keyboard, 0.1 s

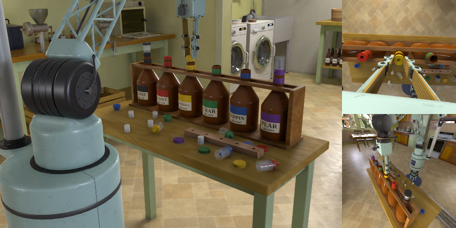R 84 265 1710, 0 100 0, 65 0 -76, 37. Camera 586, -1 32 95, 100 3 0

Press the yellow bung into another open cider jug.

> f5 x37
